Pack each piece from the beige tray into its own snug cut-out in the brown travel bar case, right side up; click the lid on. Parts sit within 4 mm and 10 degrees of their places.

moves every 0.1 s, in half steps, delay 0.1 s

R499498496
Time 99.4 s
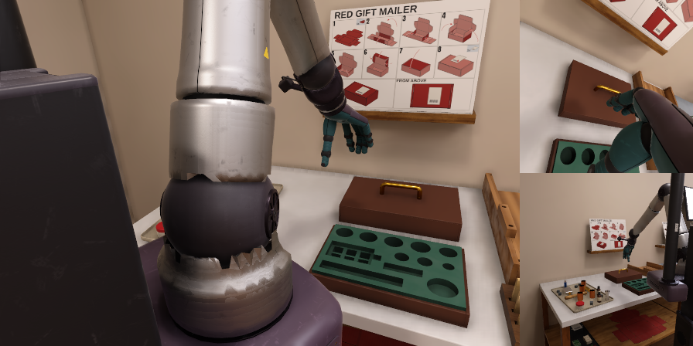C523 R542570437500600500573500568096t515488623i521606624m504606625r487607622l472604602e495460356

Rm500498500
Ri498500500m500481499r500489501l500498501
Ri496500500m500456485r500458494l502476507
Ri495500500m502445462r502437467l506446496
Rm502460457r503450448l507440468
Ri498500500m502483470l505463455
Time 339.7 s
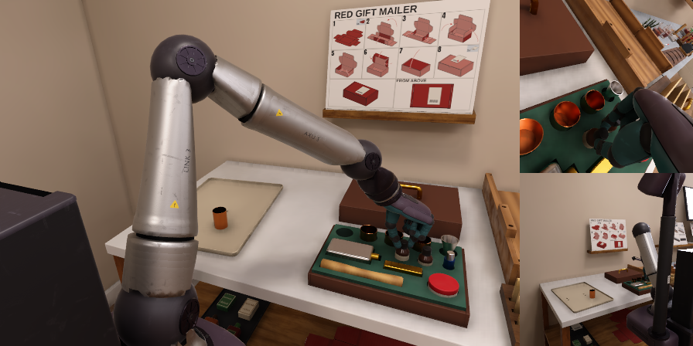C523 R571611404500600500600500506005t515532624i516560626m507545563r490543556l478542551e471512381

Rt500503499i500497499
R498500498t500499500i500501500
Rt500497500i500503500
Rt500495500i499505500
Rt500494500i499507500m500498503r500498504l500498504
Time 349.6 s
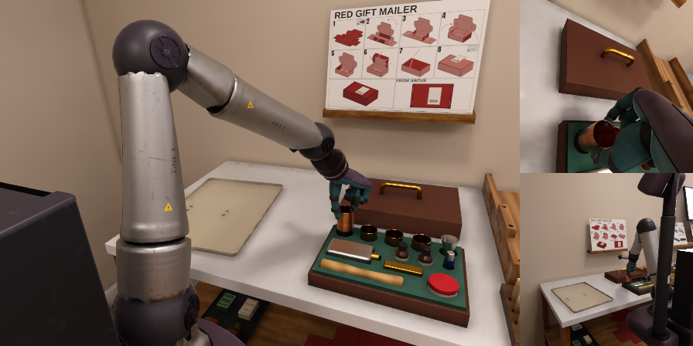C523 R545605432500600500583500556021t515521624i515570625m507545563r490542556l478542551e462507371

hold
R500502498
R500508498
R500514498
R500516498
R502516498
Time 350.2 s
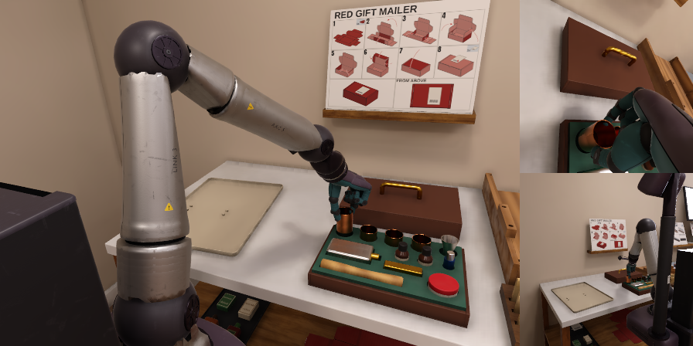C523 R545607432500600500583500556021t515521624i515570625m507545563r490542556l478542551e463507372

R502514498t500511498r499501500
R500510498
hold
hold
hold
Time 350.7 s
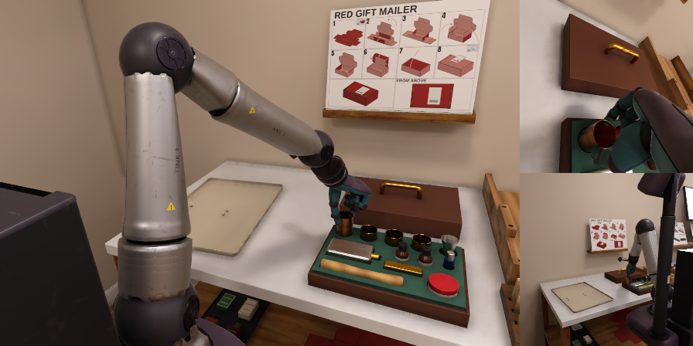C523 R545609432500600500583500556021t514521624i515570625m507545563r489543556l478542551e463508373

R500508498
R500518498
R502528498
R502530498
R502526498
R500520498
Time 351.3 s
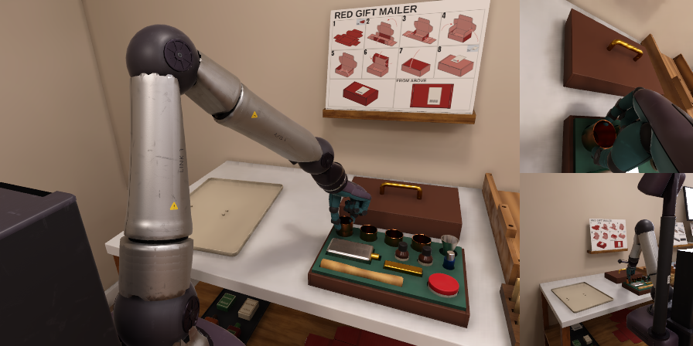C523 R545614432500600500583500556021t514521624i515570625m507545563r489543556l478542551e466509375

R500514498
R500508498t501509498i501491498
Rt500503500i500497500
Rt500499500i500501500
R500498498t500497500i500503500
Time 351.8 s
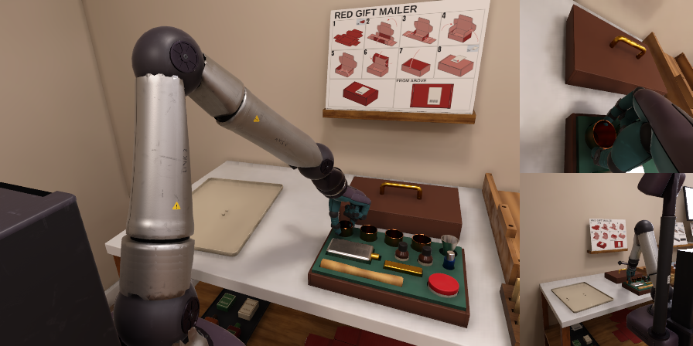C523 R545616432500600500583500556023t514520624i515571626m507545563r489543556l478542551e466509376

Rt500495500i500505500
Rt500493500i500508500m500499505r500498503l501498502
Rt501496500i500506500m500499506r500498506l501497503
R500498498m500500506r500500505l500499504
Rm500500506r500500503l500499503
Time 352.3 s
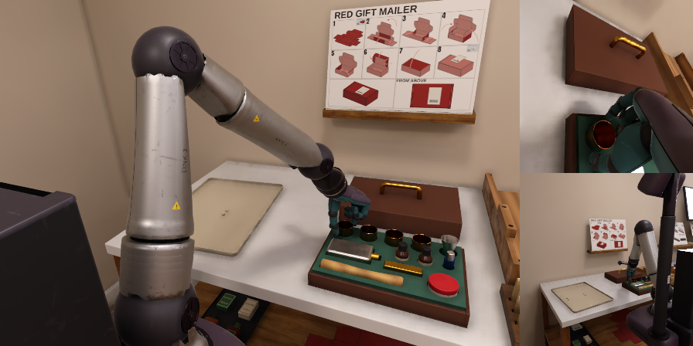C523 R545616432500600500583500556032t515514624i515579626m507544568r490541561l478539554e466509376

Rm500500505r500500502
Rm500499504r500500502l501500502
R500492498r500500502l501500502
R500478498r500500502
R502458500l500500502
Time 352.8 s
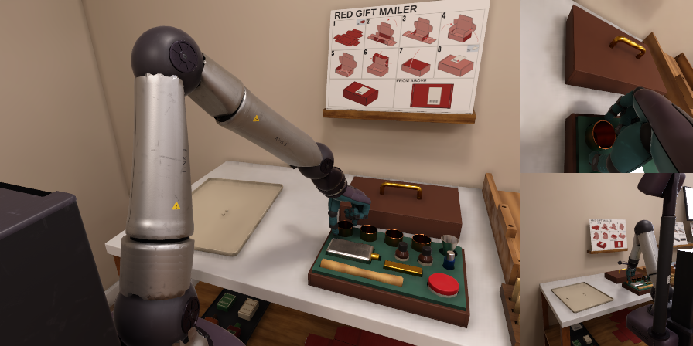C523 R545615432500600500583500555032t515514624i515580626m507543574r490541564l479539557e466509375

R504438501r500500501
R509428504r500499501l500500502
R514426509
R524434516r500499501
R533446524e505506513
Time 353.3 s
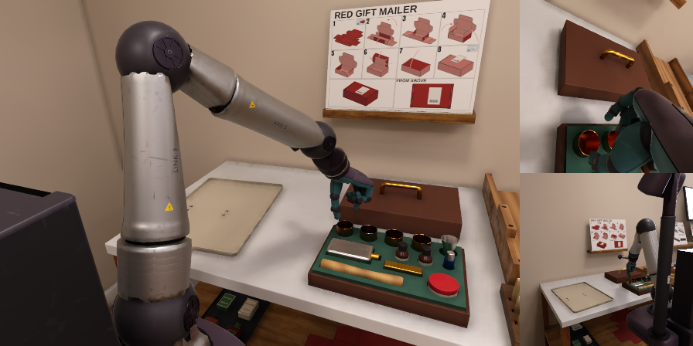C523 R547602434500600500583500556032t515514624i515580626m507543574r490540566l478539560e463507371

R543460530e514512528
R550472535e522518538
R546482533e526518537
R536490527e523516530
R524496516e516510519
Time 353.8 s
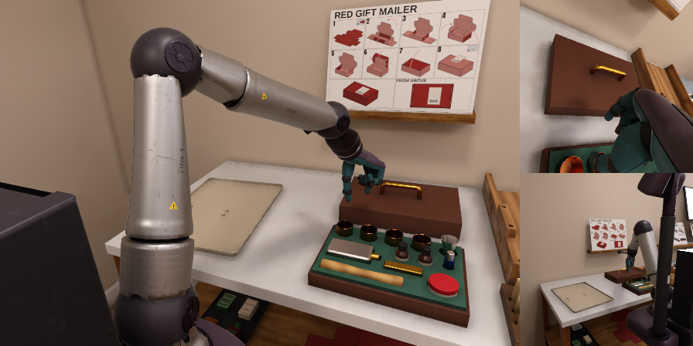C523 R556596440500600500583500556032t515514624i515580626m507543574r490540566l478539560e466510378

Re510506510
hold
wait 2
Ri501501500m500500501
Rt500494501i502508501m499501512
Rt500485501i505517501m498511532
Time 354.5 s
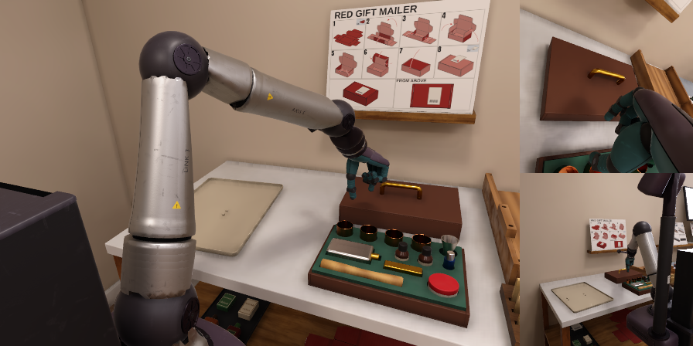C523 R557596441500600500583500556035t515513625i516582626m506543577r490540566l478539560e468511379

Rt500478499i505519499m499540546
Rt500481498i506517498m501559537
Ri505510498m502544517
Ri503505499m501526502
Rm500510499
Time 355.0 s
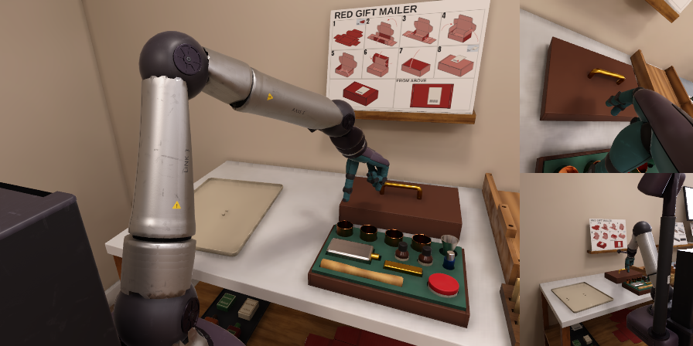C523 R557596441500600500583500556096t515488623i524606624m506600626r490540566l478539560e468511379

hold
R502494502500498500500t500511501i500488501m500489499
R507484505500494500500m500488500
R522478516500488500500t500514501i500488500m500488500
R543478530502482500500t500512500i500489500m500488500
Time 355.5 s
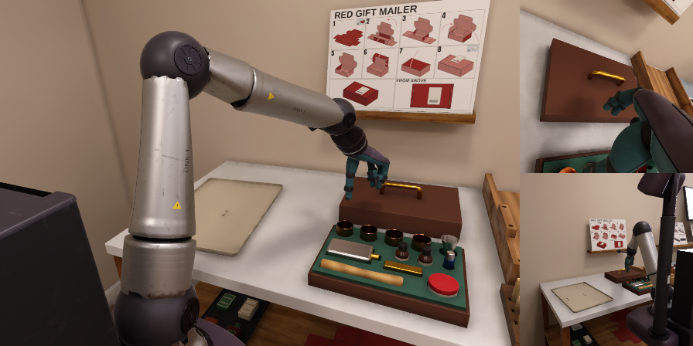C523 R558594442500600500582500558078t515500624i524593625m506593625r490540566l478539560e469511379

R567484547502472500500t500512500i500488500m500488500
R589490563500464500500t500512500i500488500m500488500
R601494573500458500500t500511500i500488500m500488500
R608498580502456500500t500510500i500488500m500488500
R608502578502456500500t500509500i500490500m500489500
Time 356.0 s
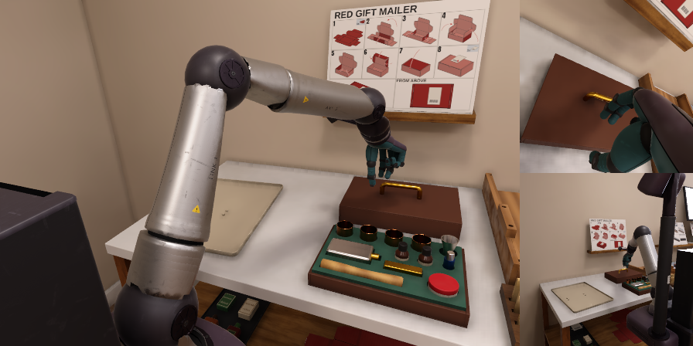C523 R575592455500600499566501575040t515518625i524573626m506574625r490540566l478539560e487519385

R603506575502458500500t500508500m500495500
R591510567502464500500t500503500i500497500m500497500
R574516554502470500500
R553520538504478499500t501504499i500497499m500497499r500500499l501500499
R531524520502486500500t500502500i500500499m501500500r501500500l501500500
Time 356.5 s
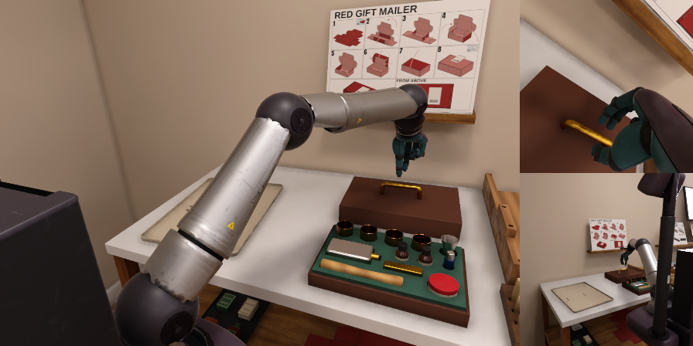C523 R592595468500600499546501589027t515525624i524567625m506567625r490540566l478539560e510540392

R512520510502492500500i500501500
Rm500501500
Rr499500500
Rr499500500
hold
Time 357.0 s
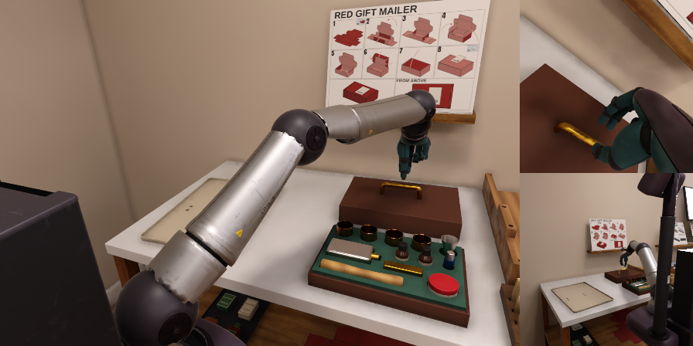C523 R594598469500600500543500590026t515526625i524568625m506567625r490540566l479539560e513544392

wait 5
R498498498
hold
hold
R495500497
R493502497
R493512497
R491522498
R493532497
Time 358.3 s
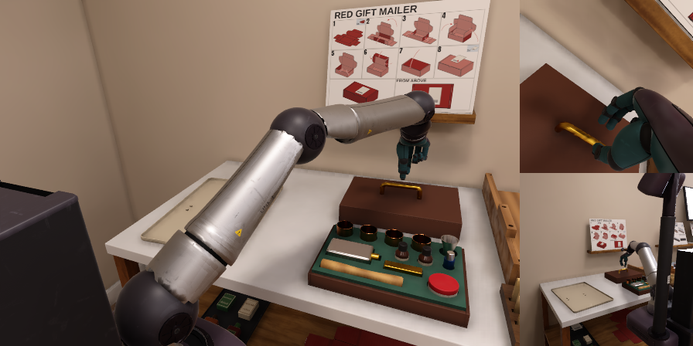C523 R594599469500600500543500590026t515526625i524568625m506567625r490540566l479539560e512543392

R493538497
R496536499
R498532498t500506500i500495500m500496500
R498524498
R500516498t500506500i500495500m500496500
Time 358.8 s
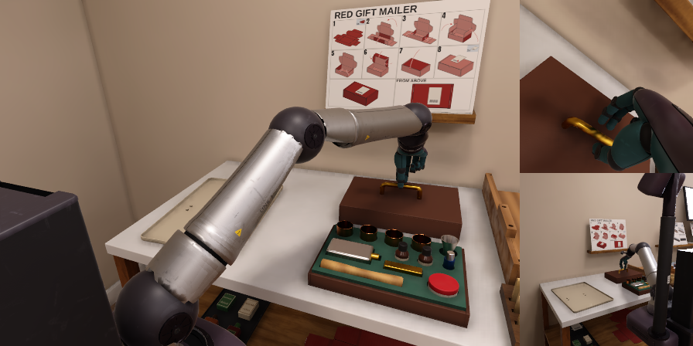C523 R593606469500600500543500590021t515529625i524565625m506565625r490540566l479539560e512543392

Rt500505500i500495500m500496500
Rt500505500i500495500m500496500
Rt500501500i500495500m500496500
Ri500495500m500496500
R498500498t500500499i500500499m500495500
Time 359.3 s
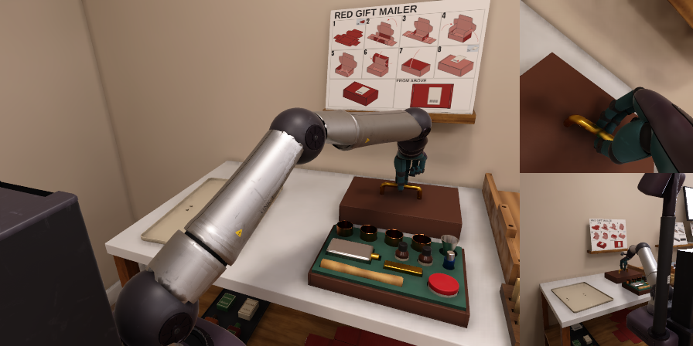C523 R593607469500600500543500590011t515533625i524559626m506559625r490540566l479539560e512544392

Rt500507498i499497499m500499499
Rt501515496i499494498m500497498r500501498l500500498
Rt502521493i498490497m499493496r500500497
Rt502521492i498489496m499491496r500500497l501500497
Rr500500497
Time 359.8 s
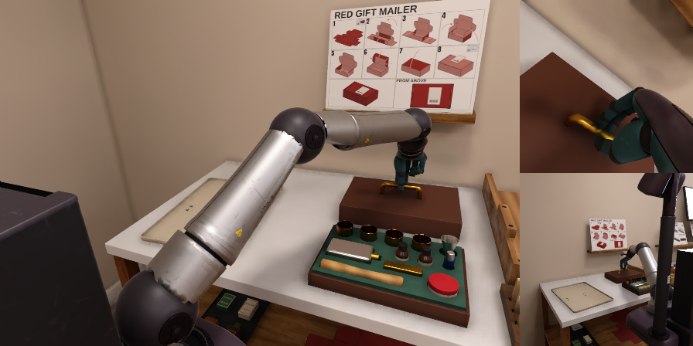C523 R593608469500600500543500590007t515536624i524558626m506558625r490540563l479539557e512544392

Ri498489496r500500497l501501497
Rr500500497
Rr500500497l500500498
Rt502520493r500501497l500500498
R500490498
R498480498r500501498l500501498
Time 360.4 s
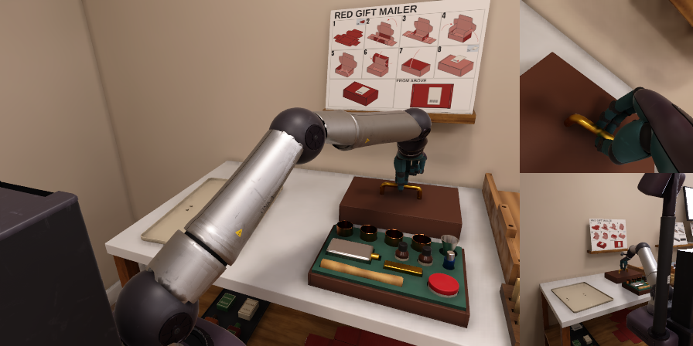C523 R593608469500600500543500590007t515536624i524558626m506558625r490540559l479540553e512544392

R498460498
R497436496e493494504
R494420493r500501499l500501499
R491408486
R486410470
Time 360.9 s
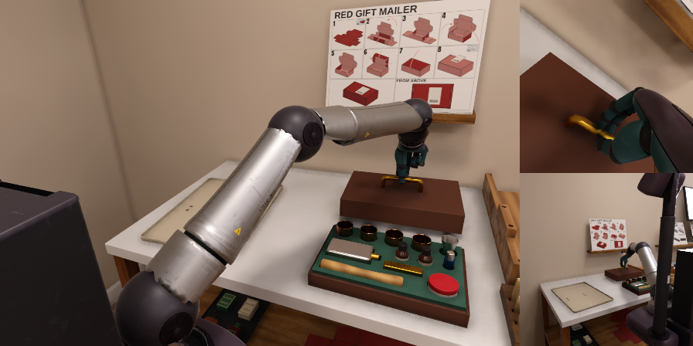C523 R593599469500600500543500590007t515536624i524558626m506559625r490541557l478541552e511541392

R479414455500502500500r499501499
R473428440
R467442429
R461456422
R458466417
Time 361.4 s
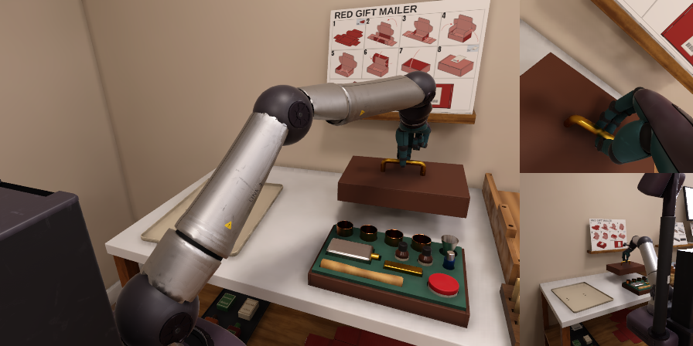C523 R588585459500600500543500590007t515536624i524558626m506559625r490542556l478541551e503528384

R458474415
R457482413
R457488413
R455494411
R457494411
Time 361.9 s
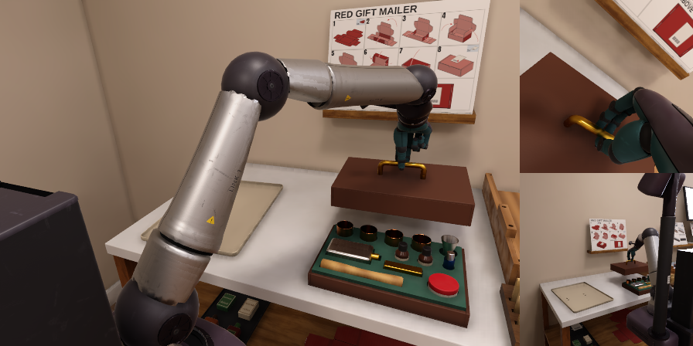C523 R580581442500600500543500590007t514536624i524558626m506559625r490542556l478541551e493516373

R455496411
R457496411500502500500
R457498411
R457500411
R457500411
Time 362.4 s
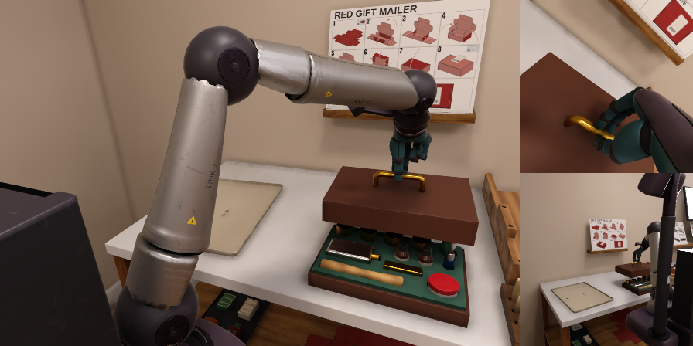C523 R572581425500600501544499590007t514536624i524558626m506559625r490542556l478541551e483509362

R457504413
R460508416
R465514428
R472520443t503520493i498488496m500490495r500501500
R480522461
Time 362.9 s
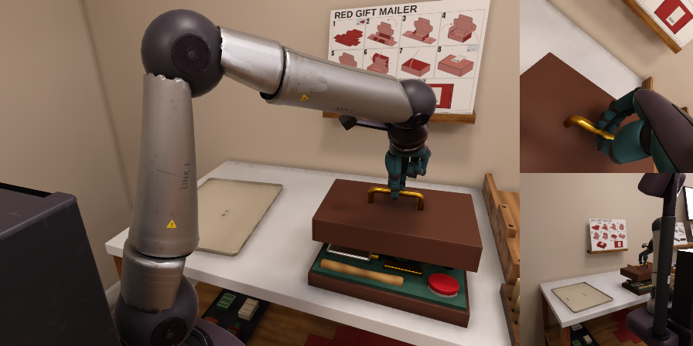C523 R564583408500600501544499590007t514536624i524558626m506559625r490542556l478541551e475505354

R489520478
R496514489
hold
hold
hold
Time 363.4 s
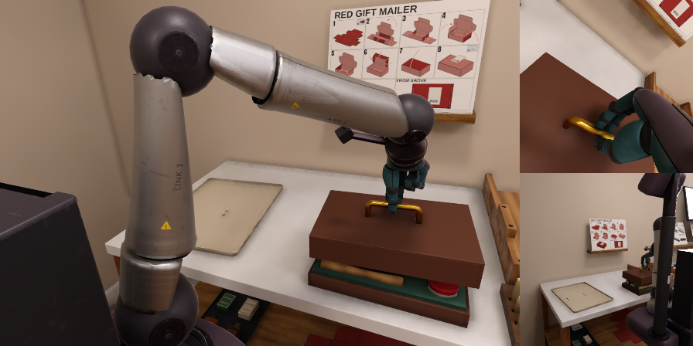C523 R563587405500600500544500590007t515535625i524557626m507558625r490543556l478541551e475505354

hold
R498498498500504500500
R498502498500506500500
R498504498500508500500
R498504498500508500500
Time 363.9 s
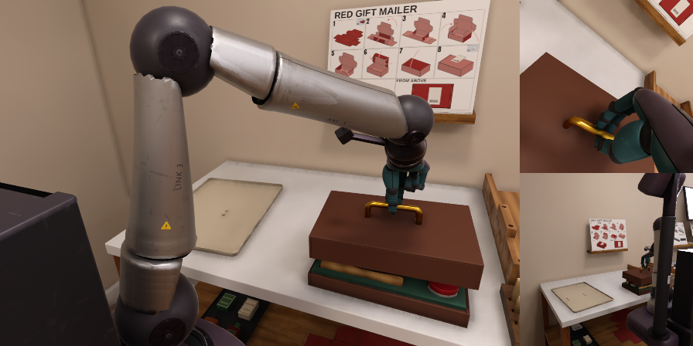C523 R563587405500600500546500589007t515535625i524557626m507558625r490543556l478541551e474505354

R497504496500508500500
R497504496500508500500t504520492
R495512495502506498500
R493518495
R491522494503502495500
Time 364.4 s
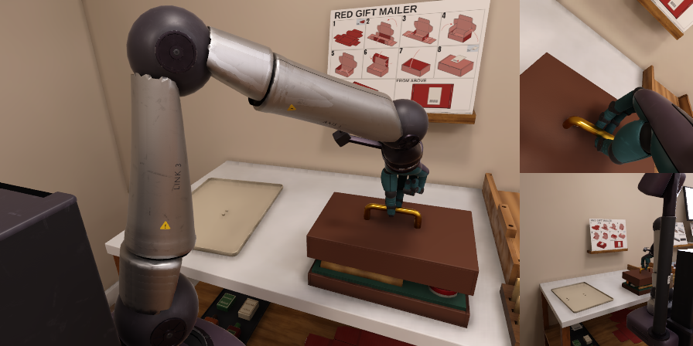C523 R562589404500600500550500586007t515535624i525557626m507558625r490543556l478541551e474504353

R488520492
R488514490503500495500
R488510490503500495500
hold
hold
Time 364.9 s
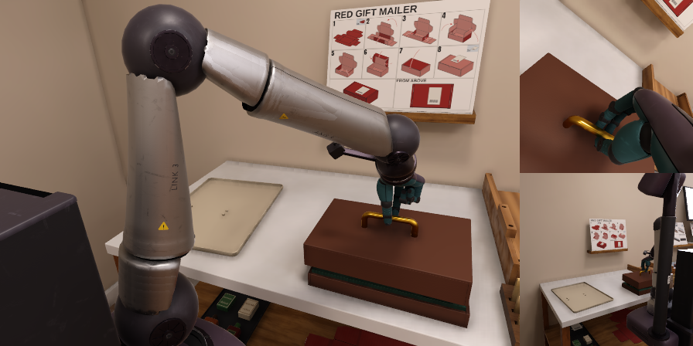C523 R560594403503600502551497586007t515535624i525557626m507558625r490543556l478541551e472504352

hold
hold
R498502498502496498500
R498506498
R500512498502496498500
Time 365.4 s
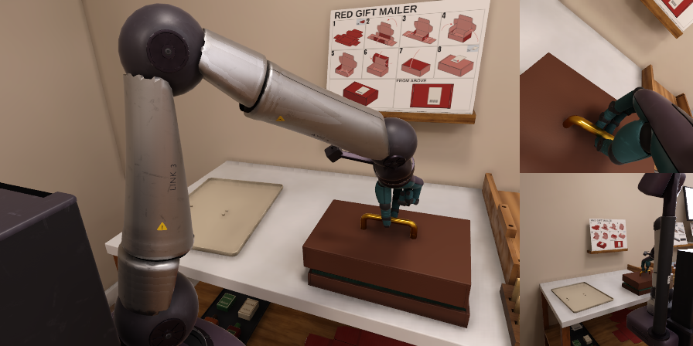C523 R560594403504600503550496586007t515535624i525557626m507558625r490543556l478541551e472504352

R500512498
R504508499
R509504502
R511502506
R511502506
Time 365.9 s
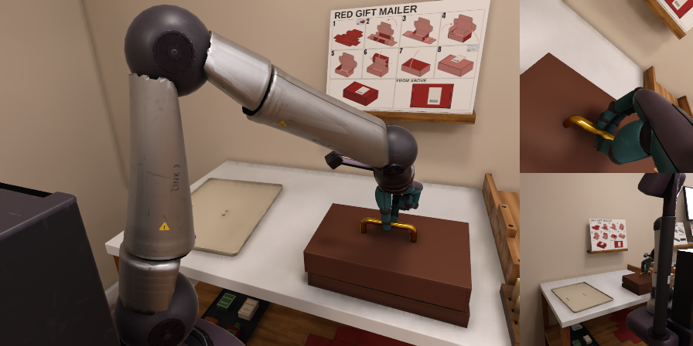C523 R561597403504600503549495587007t515535624i525557626m507558625r490543556l478541551e474505353

R511504504498500502500
R509504502
R507504503497500505500
R505502503497500505500
R502502502497500505500
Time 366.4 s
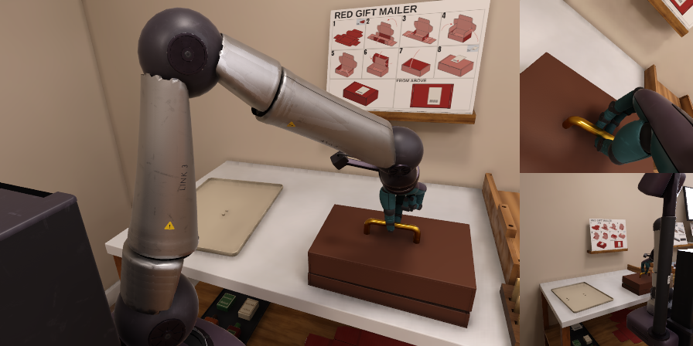C523 R563598405503600502549497587007t515535624i525557626m507558625r490543556l478541551e477506355

R502500500497500505500
R500498498499500504500
R498500498499500504500t503515495i498491496m499493496
Rt501505499i499497499m500498499
Rt500499500i500501500m500501500
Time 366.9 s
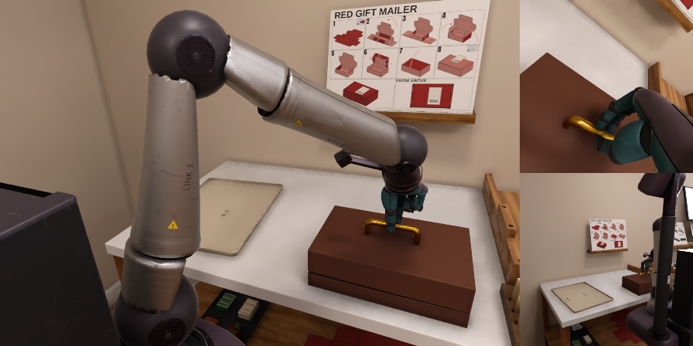C523 R563599405499600501549500587008t515535624i525557626m506558625r490543556l478541551e479506356

R498498498t500497500i500503500m500503500
Rt500496500i500505500m500505500
R498500498t500493499i499509499m500508500r500498503l500499501
Rt500495500i499507500m500505501r500499503l501498505
Rm500502500r500498507l500499504
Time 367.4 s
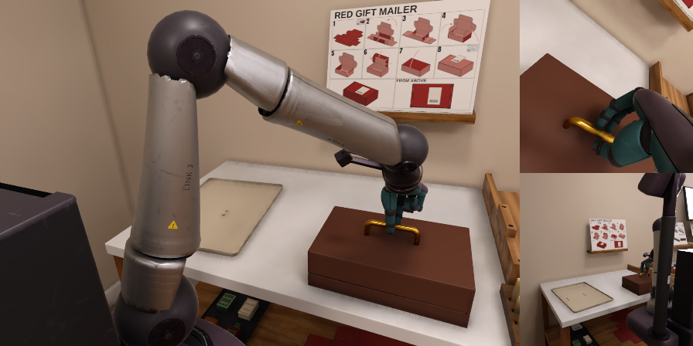C523 R563599405499600500549500587022t515528624i524565625m507566625r490542558l478541552e479506356

Ri500501500r500500504l500499503
Rt500501500i500499500r500500504l500500502
Rr500500502
Rr500500502l501500502
Rr500500502
Rl500500502
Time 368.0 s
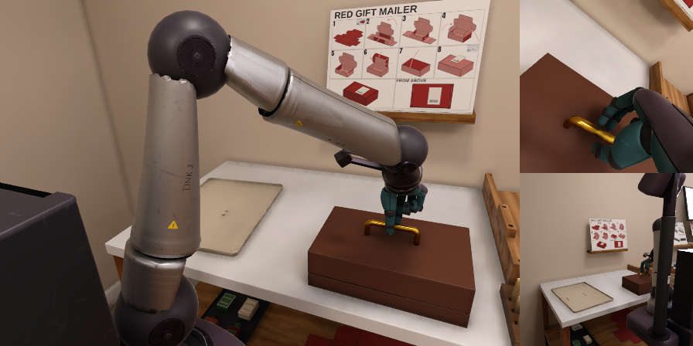C523 R563599405499600500549500587023t515527625i524566625m506566625r490541565l479539558e479506356

Rr500499501l500500502
R500502498r500499501
R500508498500500498500
R498514498
R498520498
R498524498
